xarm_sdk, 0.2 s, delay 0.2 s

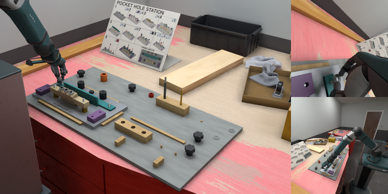R 286 -552 54, -14 -11 -98, 57 -82 1, 8, tips 17 30 107, 18 63 108, 6 44 65. Base. Camera -866 302 779, 54 -68 -50, -78 -63 1
arm.set_servo_cartesian([286.1, -552.2, 54.3, 179.5, 10.1, 34.7])
arm.set_gripper_position(75)
arm.move_thumb(17.4, 30.1, 106.7)
arm.move_index(18.3, 62.7, 107.6)
arm.move_middle(6.3, 44.4, 64.8)
base.move(0.0, 0.0, 0.0)

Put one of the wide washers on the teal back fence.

arm.set_servo_cartesian([282.6, -549.7, 46.7, 180.4, 10.4, 34.8])
arm.set_gripper_position(0)
arm.move_thumb(17.4, 33.1, 105.3)
arm.move_index(18.3, 59.5, 106.0)
arm.move_middle(6.3, 44.4, 64.7)
base.move(0.1, 0.0, 0.0)
